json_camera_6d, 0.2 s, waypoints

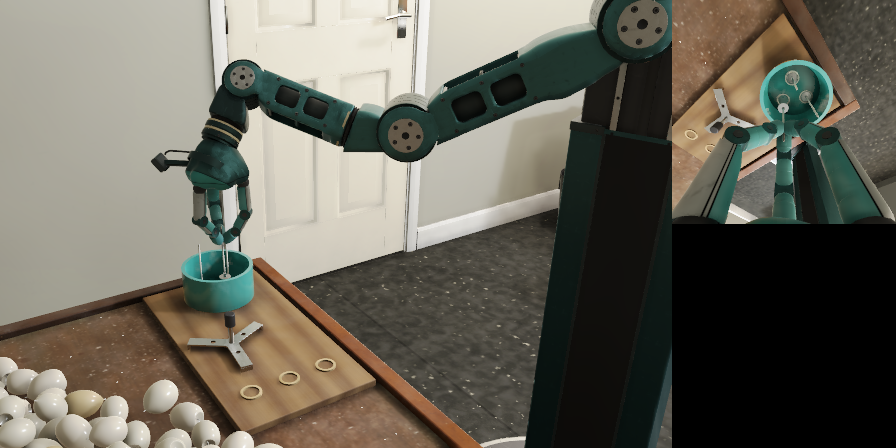R -186 17 1139, -1 91 41, 59 -33 74, 0, tips 0 -8 152, 6 4 152, -7 4 152. Camera 624, 0 -91 -41
{"arm": {"position": [-0.186, 0.017, 1.139], "rotation": [-0.807, -0.249, 0.536, 0.591, -0.331, 0.736], "gripper": 0.000, "thumb": [0.000, -0.008, 0.152], "index": [0.006, 0.004, 0.152], "middle": [-0.007, 0.004, 0.152]}}

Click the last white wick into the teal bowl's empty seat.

{"arm": {"position": [-0.186, 0.040, 1.149], "rotation": [-0.807, -0.258, 0.531, 0.590, -0.332, 0.736], "gripper": 0.000, "thumb": [0.000, -0.004, 0.150], "index": [0.000, 0.001, 0.149], "middle": [-0.001, 0.001, 0.149]}}
